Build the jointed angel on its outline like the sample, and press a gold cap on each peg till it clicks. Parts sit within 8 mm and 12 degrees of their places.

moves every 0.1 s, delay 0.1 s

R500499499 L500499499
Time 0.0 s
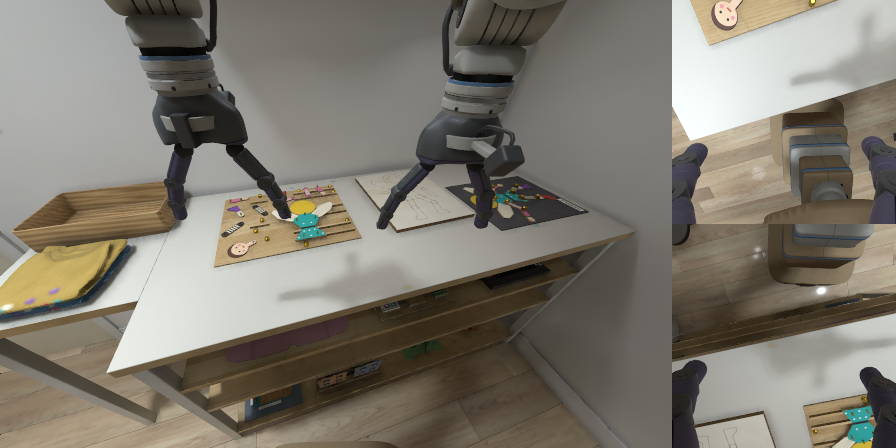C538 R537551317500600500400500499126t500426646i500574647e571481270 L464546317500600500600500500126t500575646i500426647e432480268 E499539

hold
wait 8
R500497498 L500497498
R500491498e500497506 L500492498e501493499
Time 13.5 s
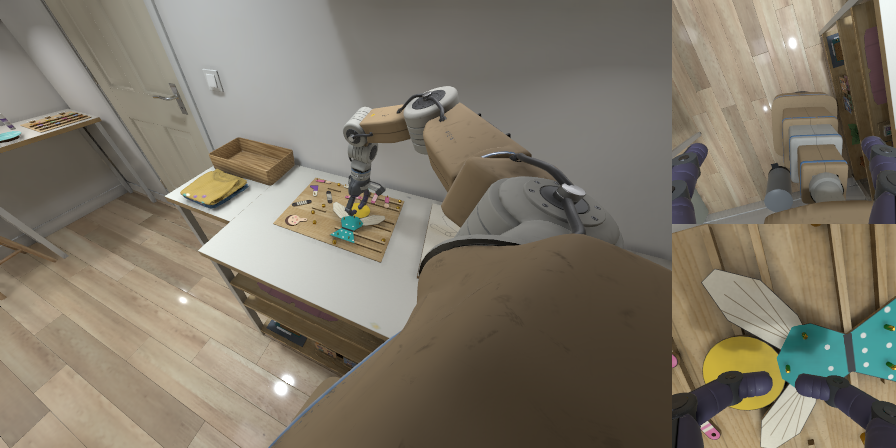C544 R521634399500600500435500424016t500483630i500516630e547540357 L407544262500600500565500576126t500575646i500426647e429476205 E450545

hold
hold
R499499498
R498504499
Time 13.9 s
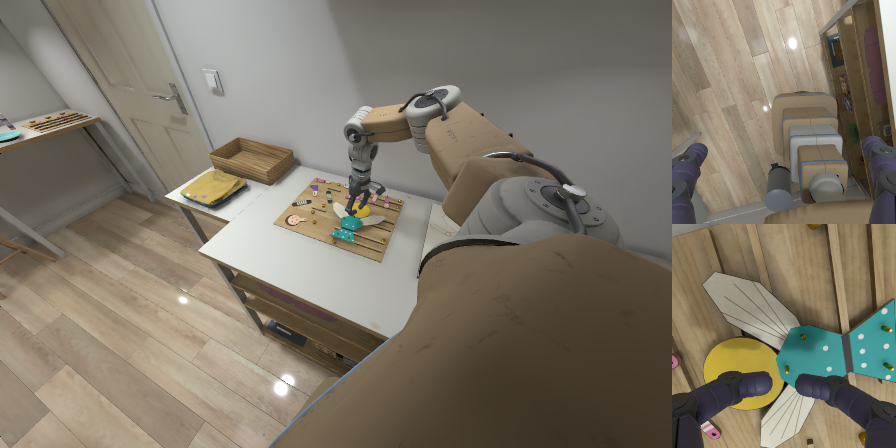C544 R521633399500600500435500424016t500483630i500516630e548540357 L407544263500600500565500576126t500575646i500426647e429476205 E450545

R496509499
R495512500
R495513500
R497510499
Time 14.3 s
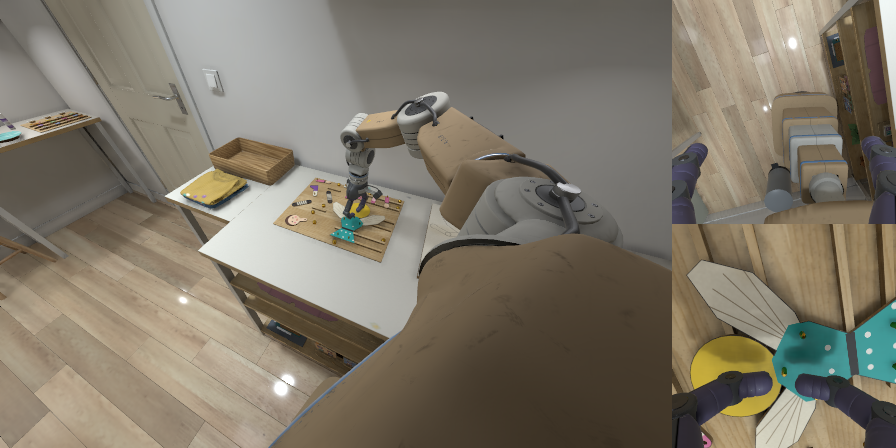C544 R519639400500600500435500424016t500483630i500516630e543544357 L407544263500600500565500576126t500575646i500426647e429476205 E450545

R499507498
R501505498
R500504498
hold
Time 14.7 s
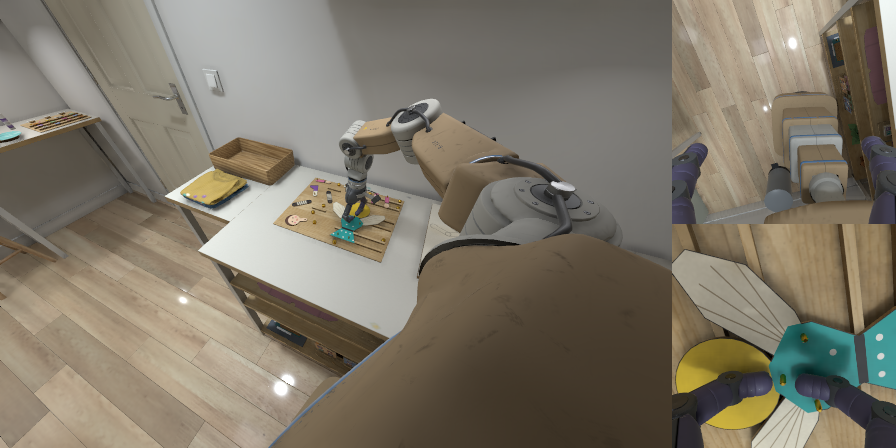C544 R518642400500600500435500424016t500483630i500516630e542546357 L407544262500600500565500576126t500575646i500426647e429476205 E450545

hold
hold
Rt500506500i500496500
hold
R501498498i500495500
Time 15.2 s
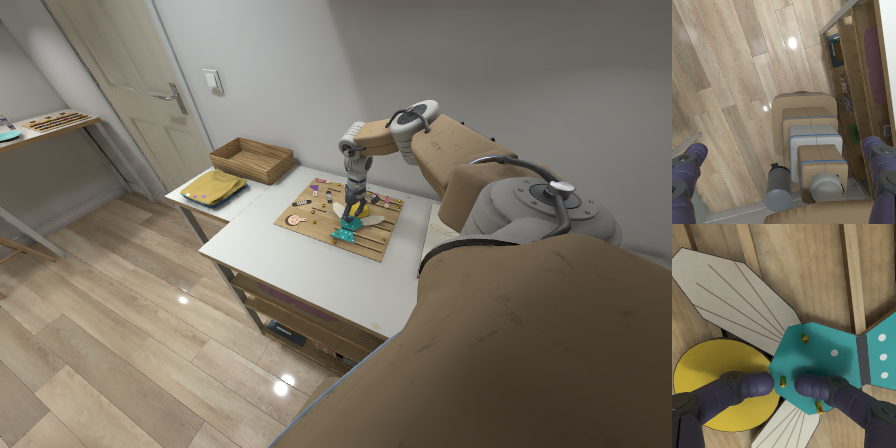C544 R518642400500600500435500424010t500488630i500514630e542546357 L407544263500600500565500576126t500575646i500426647e429476205 E450545

Rt500503500i500495500
Rt500503500i500495500
Rt500503500i500495500
Rt500499500i500499500
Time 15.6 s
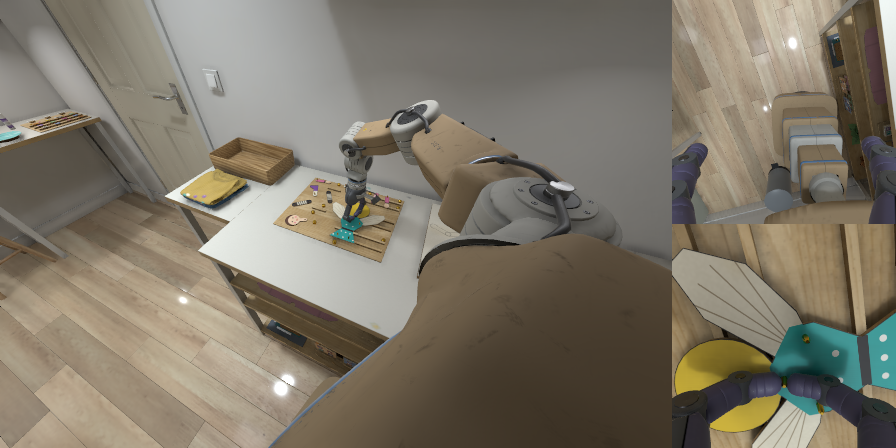C544 R518642400500600500435500424002t500490630i500508630e542546357 L407544263500600500565500576126t500575646i500426647e429476205 E450545

Rt500505496i500491494
Rt500511491i500481486
Rt500516487i500476480
Rt500515489i500477482
Rt500516489i500476482
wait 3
R500492498
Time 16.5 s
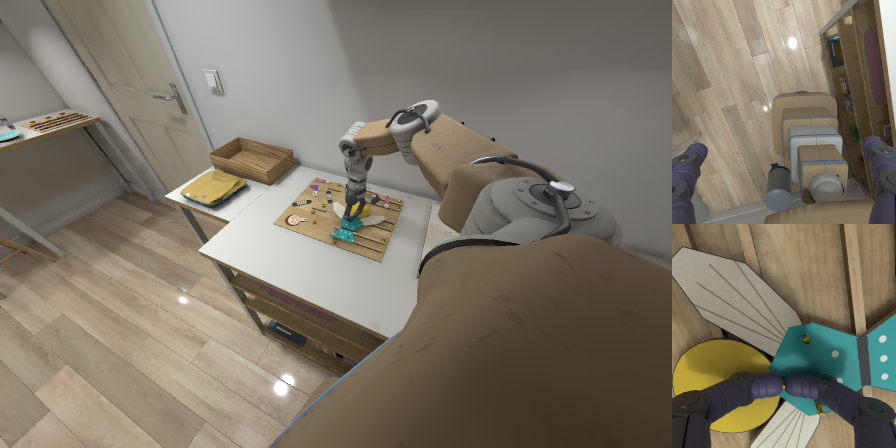C544 R518642400500600500435500424000t500492629i500508630e542546357 L407544262500600500565500576126t500575646i500426647e429476205 E450545

R502485498
R513480496
R526479494
R540486491
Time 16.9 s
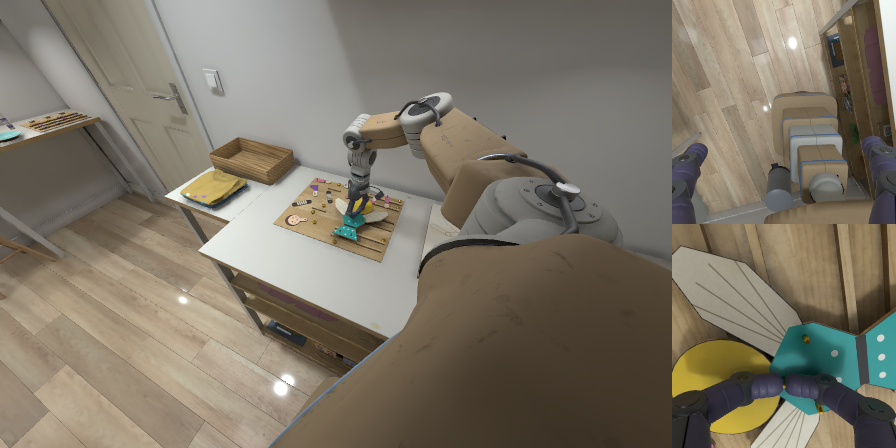C544 R522637399500600500435500424000t500492629i500508630e546543357 L407544262500600500565500576126t500575646i500426647e430476205 E450545

R549493489
R553496489
R555497489
R553498489
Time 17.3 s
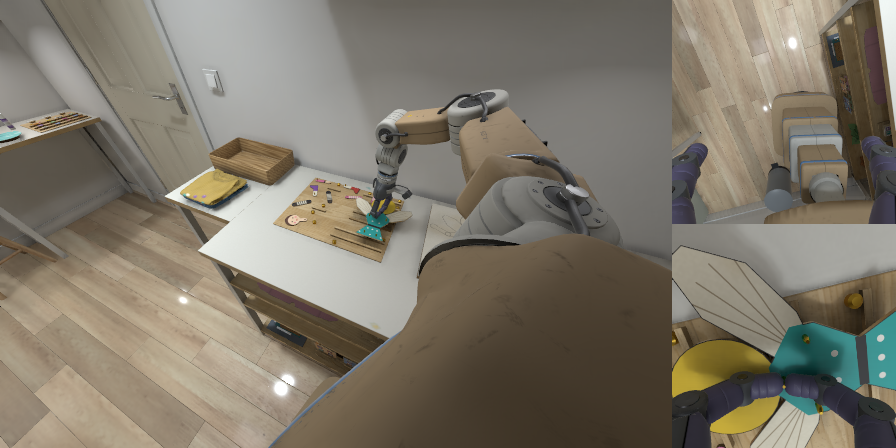C544 R545634395500600500435500424000t500492629i500508630e570540353 L407544262500600500565500576126t500575646i500426647e429476205 E450545

R554498488
R553498489
R555498489
R554499489
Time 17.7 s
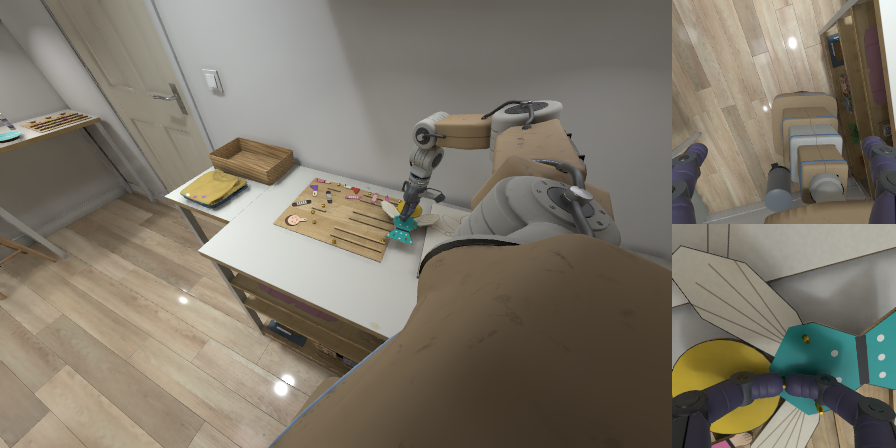C544 R569634391500600500435500424000t500492629i500508630e586542344 L407544263500600500565500576126t500575646i500426647e429476205 E450545

R554499488
R554498489
R554498489
R554498489
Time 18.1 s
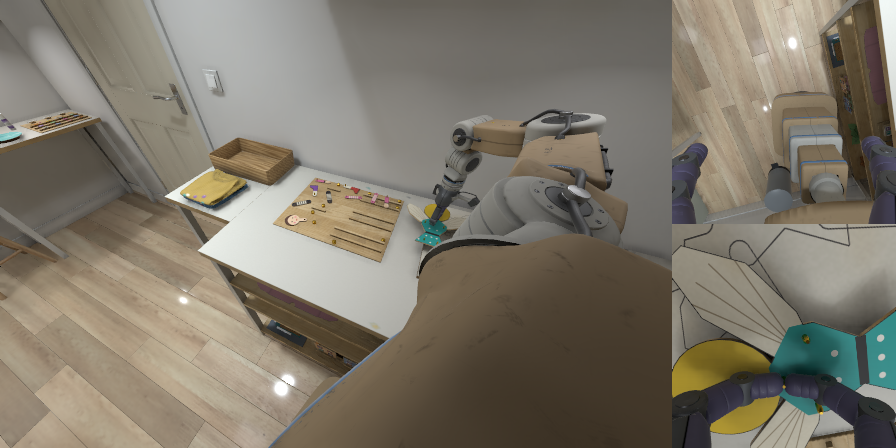C544 R592634386499600500435500424000t500492629i500508630e595543337 L407544263500600500565500576126t500575646i500426647e429476205 E450545

R553498489
R551499489
R548500490500499499500
R537503492
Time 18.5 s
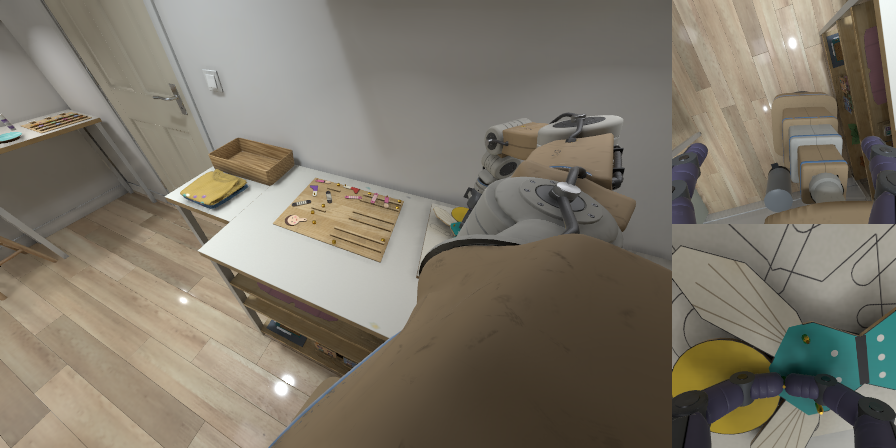C544 R614635382500600500435499424000t500492629i500508630e596543335 L407544263500600500565500576126t500575646i500426647e429476205 E450545

R522505496
R510503497
hold
hold
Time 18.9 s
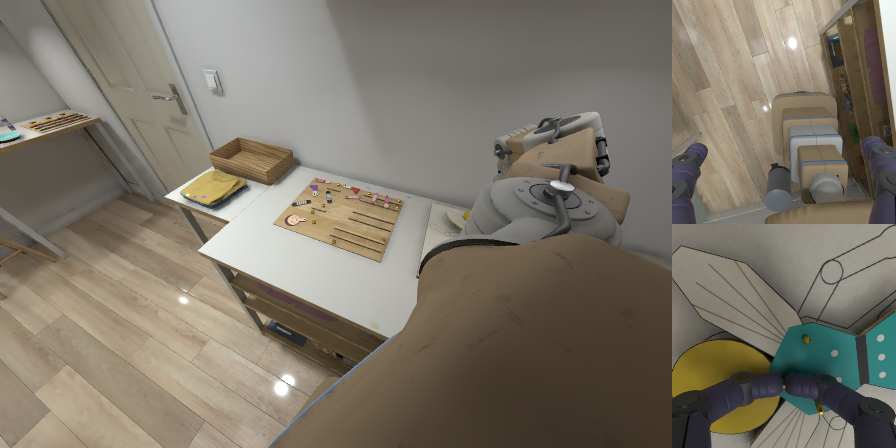C544 R620637381500600500435500424000t500492629i500508630e595544337 L407544263500600500565500576126t500575646i500426647e429476205 E450545

R499498498
hold
R499499498
R499503499
R499508500501499500500
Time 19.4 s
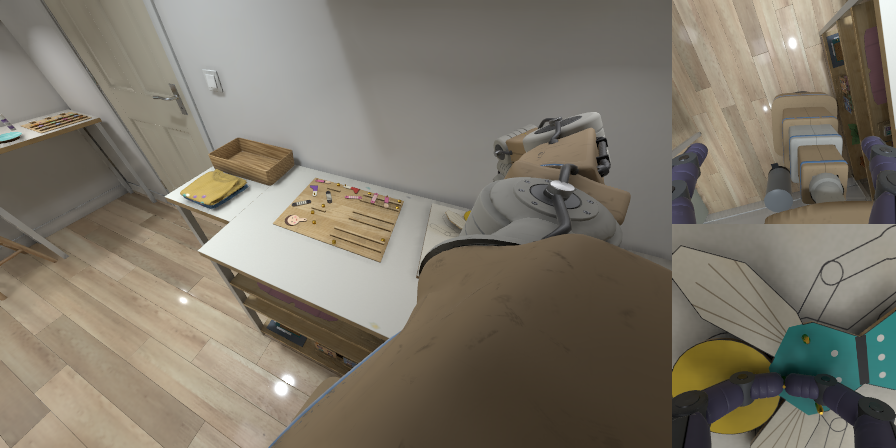C544 R620638381500600500435500424000t500492629i500508630e595544337 L407544263500600500565500576126t500575646i500426647e429476205 E450545

R499510499i500475480
R499509498
R499504498
R499499498500500500500
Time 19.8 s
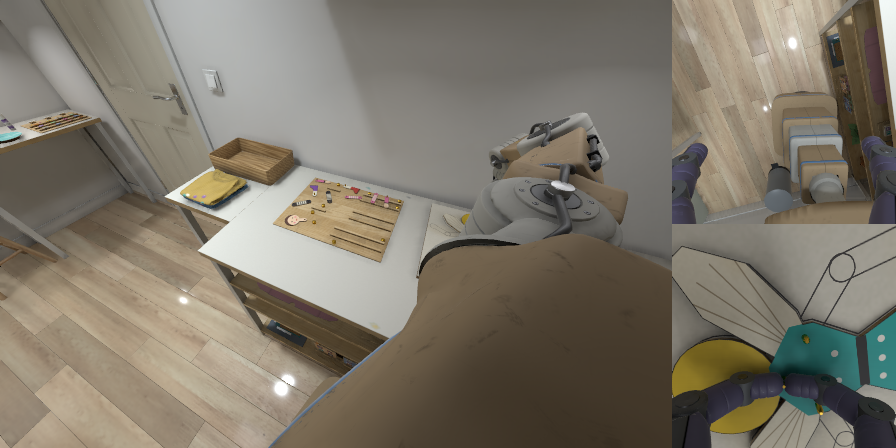C544 R620643382500600500436500423000t500492629i500508630e594545337 L407544263500600500565500576126t500575646i500426647e429476205 E450545

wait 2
Rt500512492i500480486
Rt500504497i500492496
Rt500499500i500501500
Rt500497500i500503500
Rt500495500i500505500
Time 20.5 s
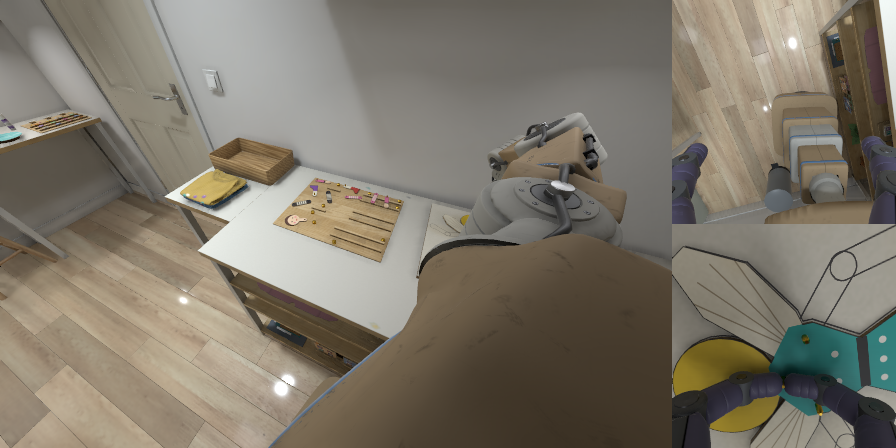C544 R620643382500600500436500423001t500490629i500508630e594545338 L407544263500600500565500576126t500575646i500426647e429476205 E450545

Rt500492500i500508500
Rt500492501i500508501
Rt500494501
Rt500496501i500504501
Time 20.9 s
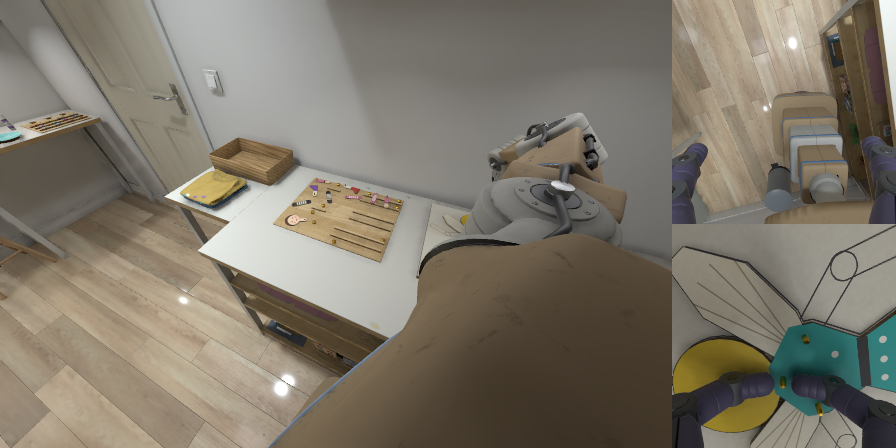C544 R620643382500600500436500423016t500483629i500515630e594545338 L407544263500600500565500576126t500575646i500426647e429476205 E450545

hold
Rt500499501
hold
Rt500505499i500495498
Rt500509497i500489495
R499493498t500512494i500484491
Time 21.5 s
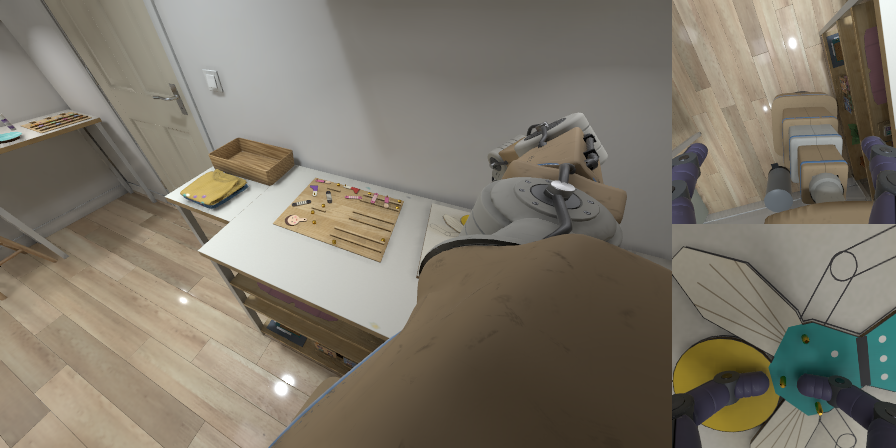C544 R620643382500600500436500423016t500483630i500516630e594545338 L407544263500600500565500576126t500575646i500426647e429476205 E450545

R499485498500501501500t500499501i500502502
R500480500501505501500e502493499
R499485500502506501500i500510506
hold
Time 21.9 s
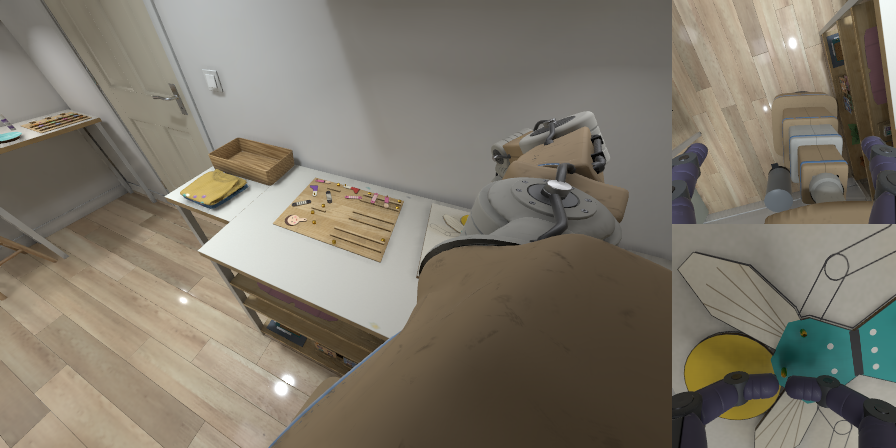C544 R620637382499600501433500426011t500485629i500513629e595542336 L407544263500600500565500576126t500575646i500426647e429476205 E450545

hold
R498493505502510502500
R498489511504519504500
R498491508503515503500
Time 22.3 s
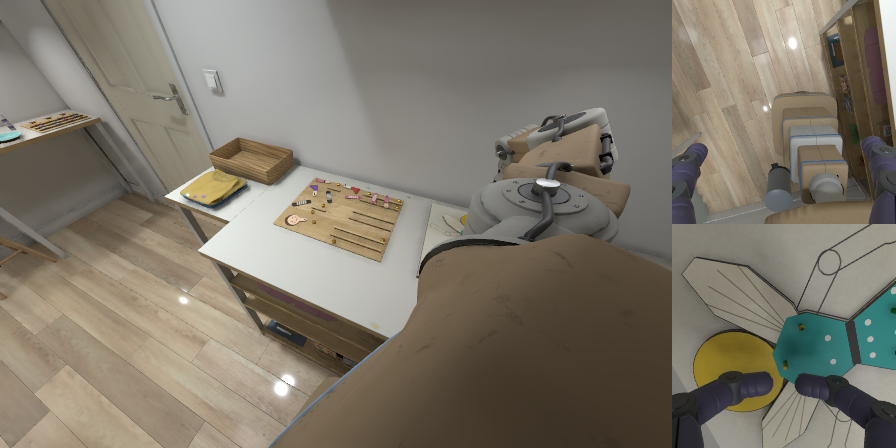C544 R620635384497600504425501434016t500484630i500516631e595542337 L407544263500600500565500576126t500575646i500426647e429476205 E450545

hold
hold
hold
B503500502
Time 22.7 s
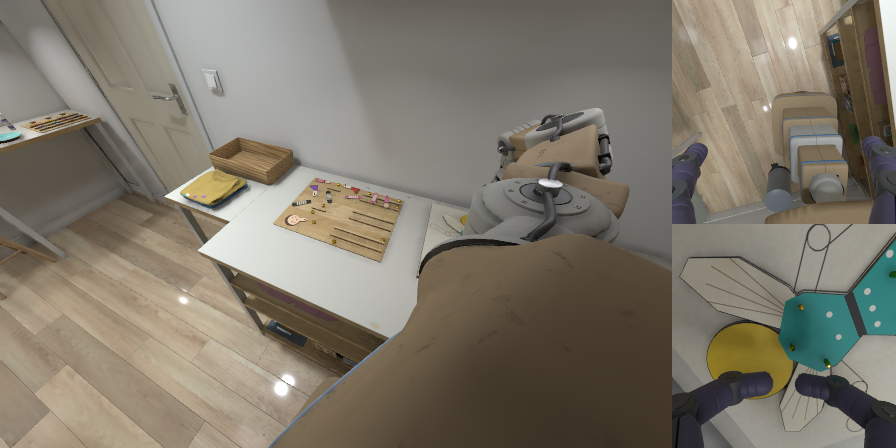C544 R619634386496600506419500441016t500484630i500516631e595542337 L407544263500600500565500576126t500575646i500426647e429476205 E450545

B510499509
B520499519
B530498529
B537498535
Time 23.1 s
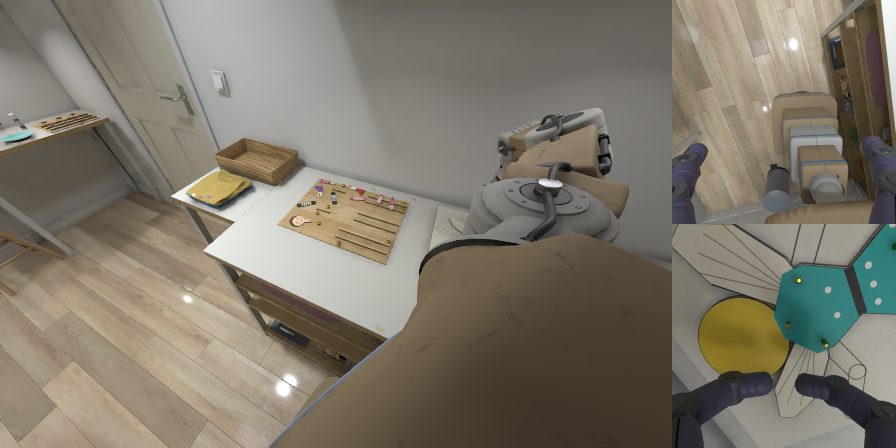C544 R619634386496600506419500441016t500484630i500516631e591543340 L406544263500600500565500576126t500575646i500426647e426476207 E450545

B541498538
B542499540
B541499539
B535498533
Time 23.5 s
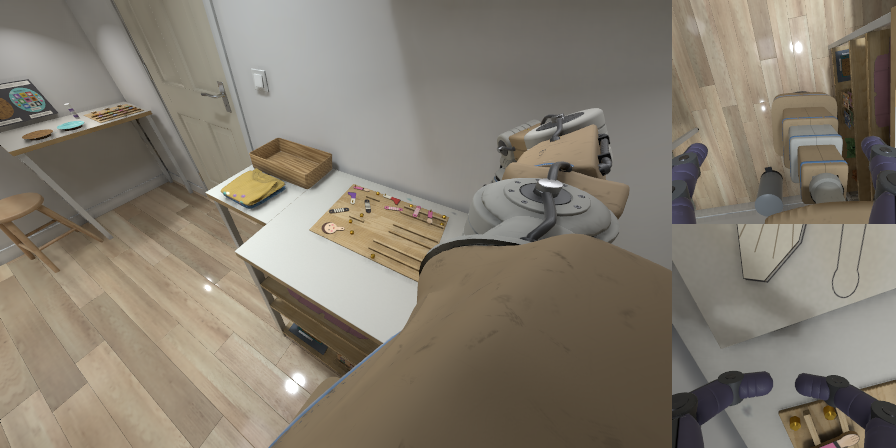C544 R619634386496600506419500441016t500484630i500516631e592542339 L406544263500600500565500576126t500575646i500426647e427476205 E450545

B528498527
B518499518
B509500508
R500497497
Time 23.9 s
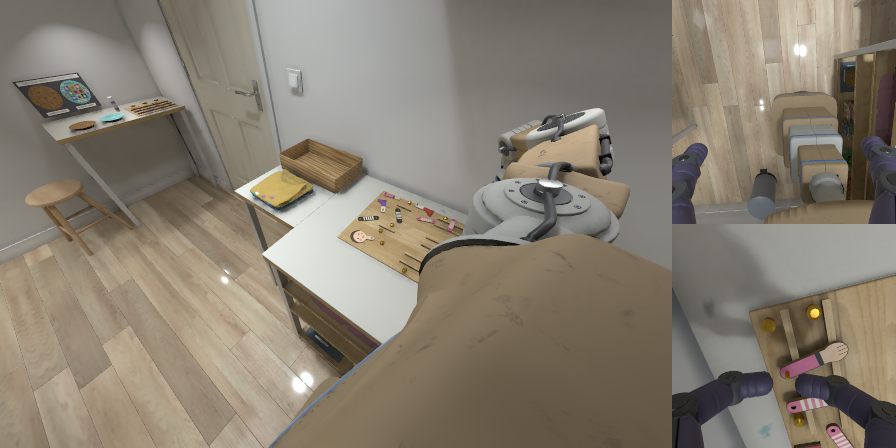C544 R620634385496600505419500441016t500484630i500516631e596542336 L407544262500600500565500576126t500575646i500426647e429476204 E450545

hold
hold
hold
hold
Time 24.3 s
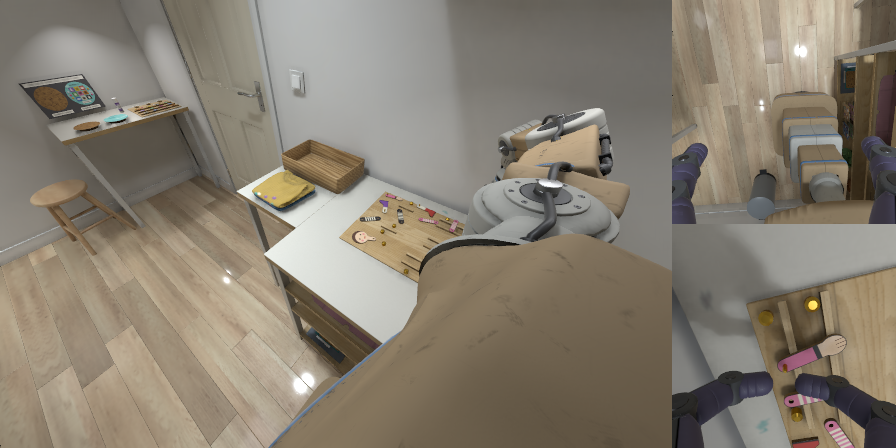C544 R619634386496600506419500441016t500484630i500516631e595543337 L407544263500600500565500576126t500575646i500426647e429476205 E450545

hold
hold
R499502499
R498506500
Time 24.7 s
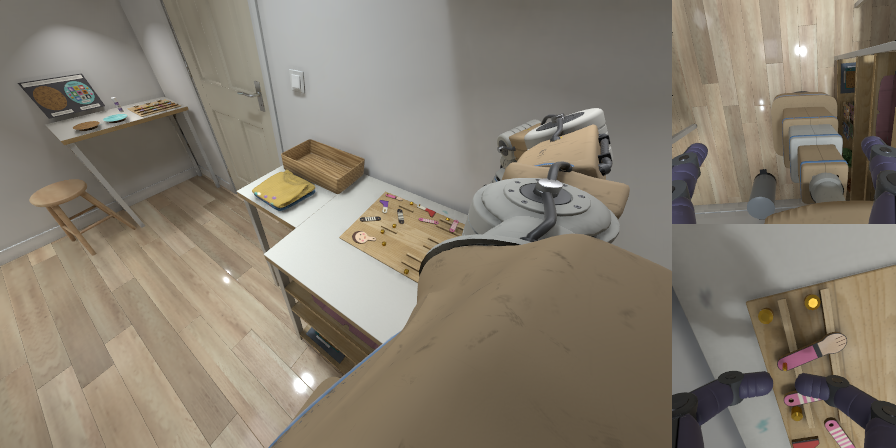C544 R619634386496600506419500441016t500484630i500516631e595543337 L407544263500600500565500576126t500575646i500426647e429476205 E450545

R497508501
R497509500
R498508499
R499506499
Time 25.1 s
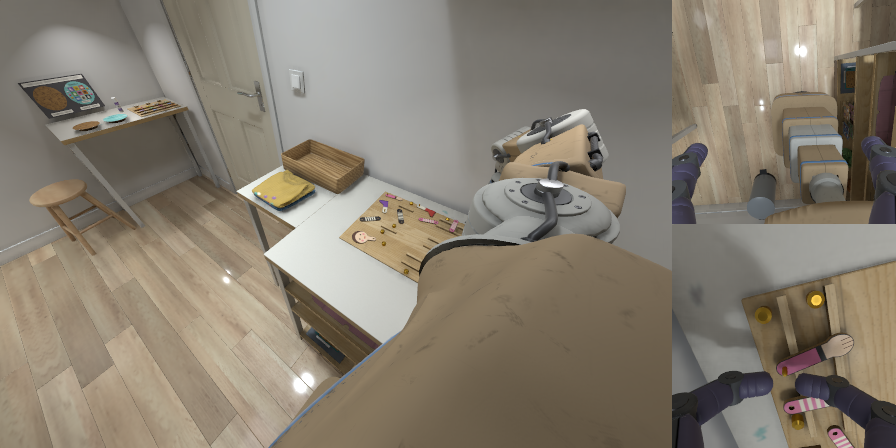C544 R618639387496600505419500441016t500484630i500516631e593544338 L407544263500600500565500576126t500575646i500426647e429476205 E450545

R499504498
R499503498
hold
hold
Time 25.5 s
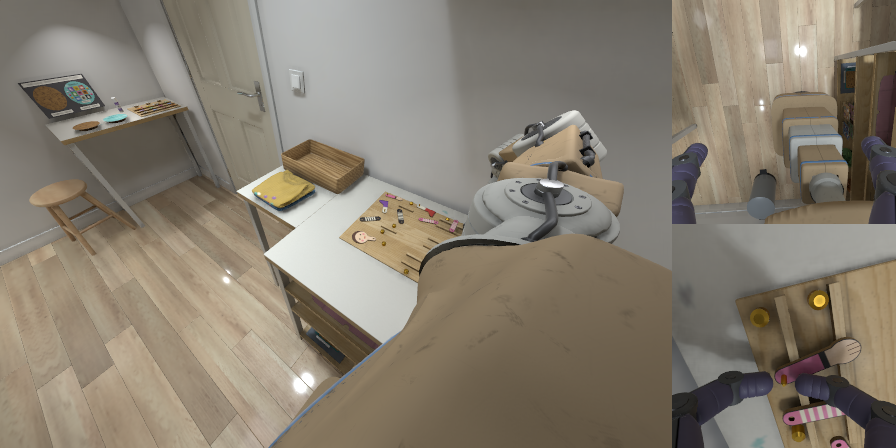C544 R618642387496600505419500441016t500484630i500516631e593544338 L407544263500600500565500576126t500575646i500426647e429476205 E450545

hold
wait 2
R499497498
hold
hold
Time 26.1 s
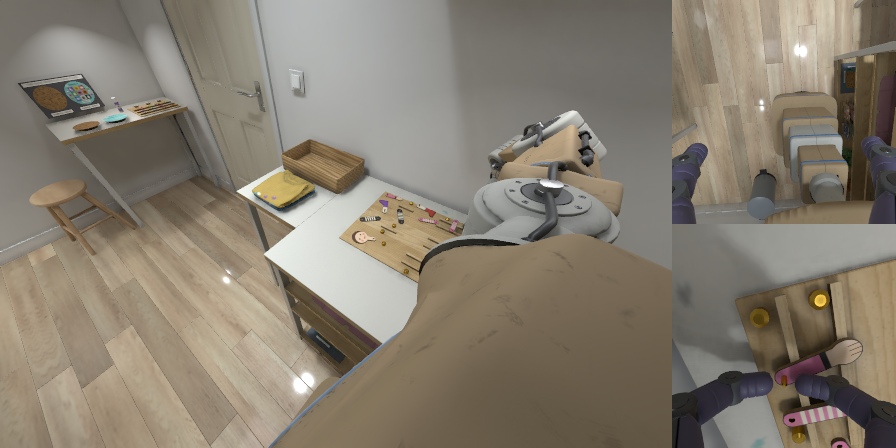C544 R618642387496600506419500441016t500484630i500516631e593544338 L407544263500600500565500576126t500575646i500426647e429476205 E450545

R499497499t500506500i500495500
R498498499
Ri500495500
Rt500503500i500495500
R500497498t500503500i500495500
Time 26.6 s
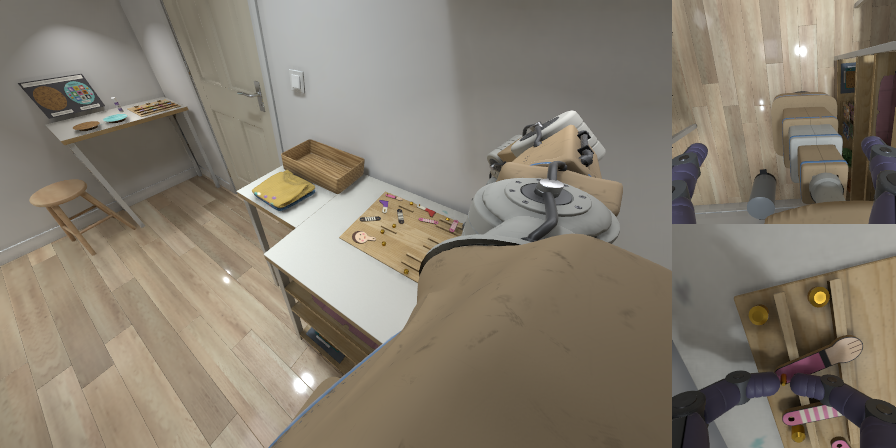C544 R618642387496600506419500441005t500489630i500511631e593544339 L407544263500600500565500576126t500575646i500426647e429476205 E450545

Rt500503500i500495500
Rt500501498i500495497
Rt500508493i500485489
Rt500514488i500477481
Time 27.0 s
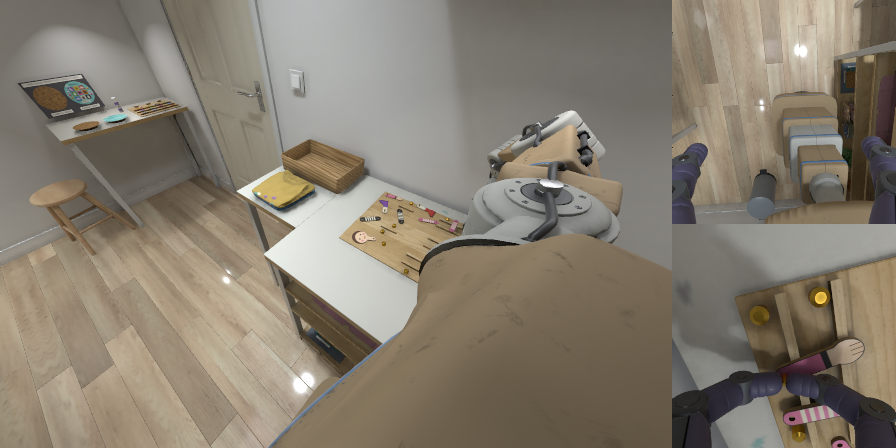C544 R618642387496600506419500441001t500490630i500508631e593545339 L407544263500600500565500576126t500575646i500426647e429476205 E450545

Rt500515489i500476481
Rt500516489
Ri500475481
R499496498
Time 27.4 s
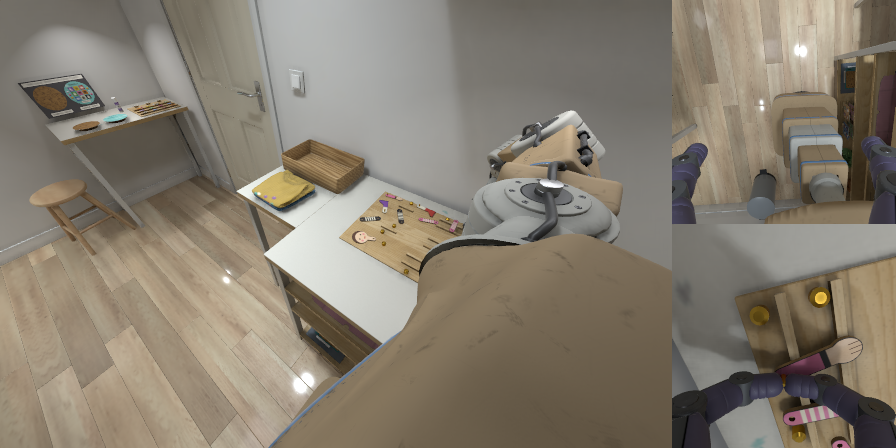C544 R618642387496600506419500441000t500491629i500508630e593545339 L407544263500600500565500576126t500575646i500426647e429476205 E450545

R499491498i500475480
R501486497500501500500
R505482489500506501500
R509481479499513501500
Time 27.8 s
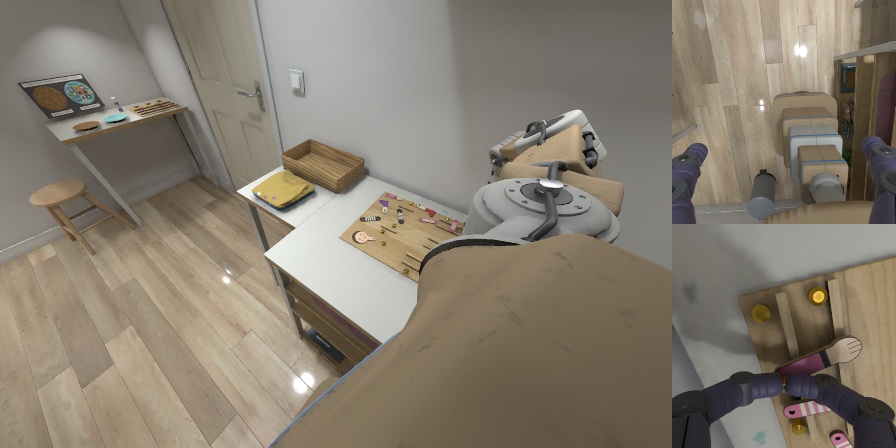C544 R618639387496600506418500442000t500491629i500508630e595543337 L407544263500600500565500576126t500575646i500426647e429476205 E450545

R515485468498523501500
R520492461498531501500
R522497458498538501500
R522498458498542502500
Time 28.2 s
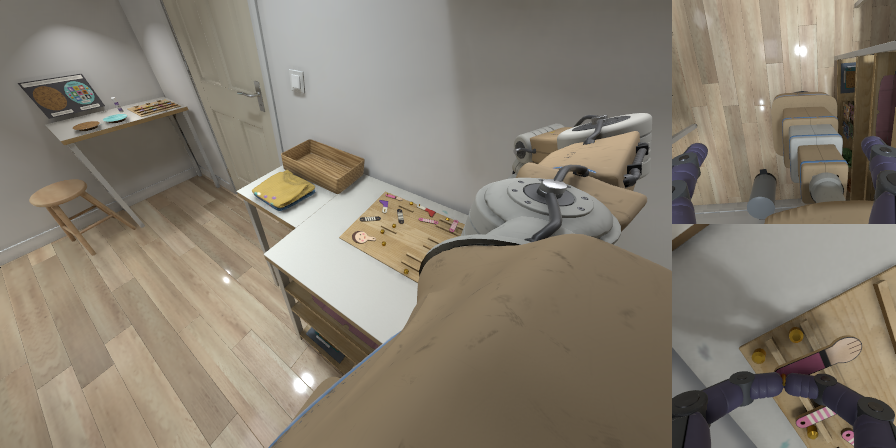C544 R626634373497600505403498477000t500491629i500508630e606541323 L407544263500600500565500576126t500575646i500426647e429476205 E450545

R522498459497545502500
R522498459497547501500
R522499460498547501500
R522499458498548501500e510501472
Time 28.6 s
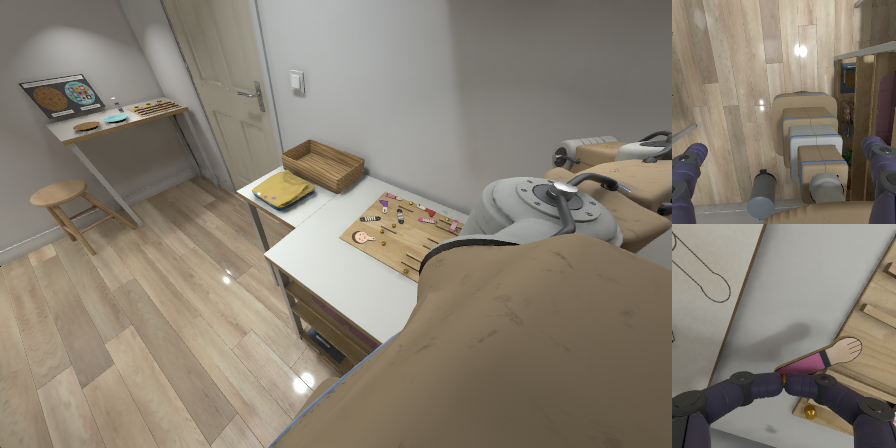C544 R636634356498600503410497544000t500491629i500508630e613543309 L407544263500600500565500576126t500575646i500426647e429476205 E450545

R522499459497546500500e507499477
R522498460498544500500e506498478 Le501500502
R521499461499541500500e506501478
R519501464499537500500e504502483
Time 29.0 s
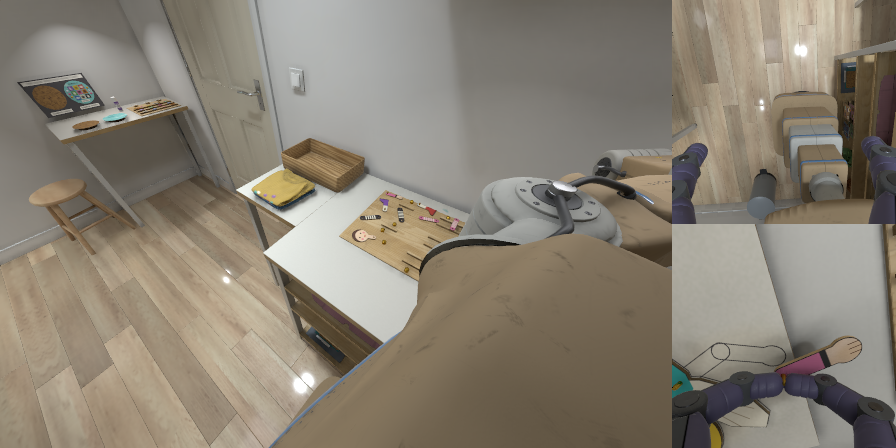C544 R645633339499600502457498590000t500491629i500508630e616542297 L407543263500600500565500576126t500575646i500426647e429476206 E450545

R514505473499529500500e500503490
R509506484499521499500
R504504493499511499500
hold
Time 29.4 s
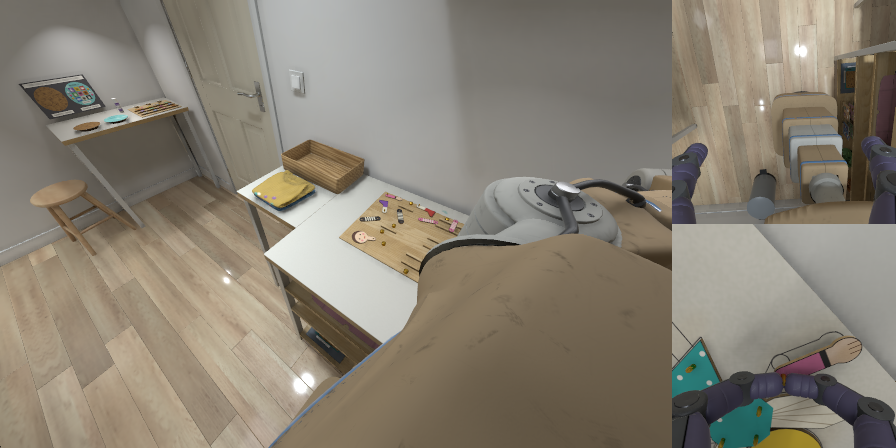C544 R650637330500600500495500600000t500491629i500508630e616544295 L407544263500600500565500576126t500575646i500426647e428476206 E450545

hold
R499498499
R499499498
R500504498500498500500
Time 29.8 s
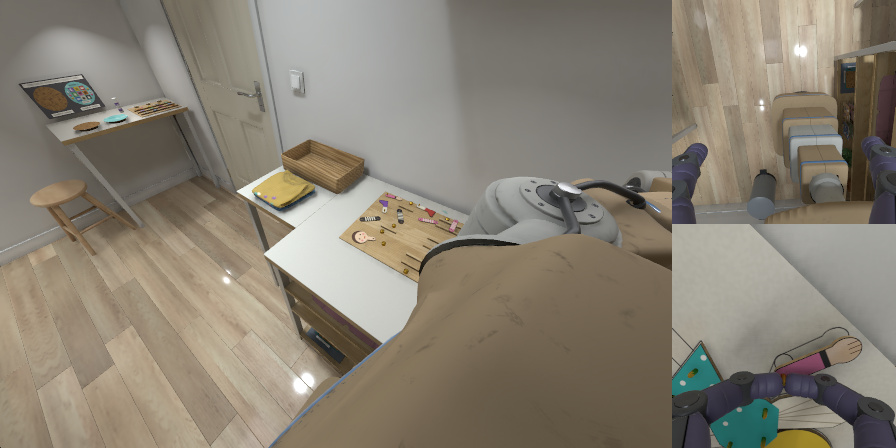C544 R650637329501600500496500600000t500491629i500508630e616544294 L407544263500600500565500576126t500575646i500426647e429476206 E450545

R500509499501497500500
R500511500
R500509499
R499505499
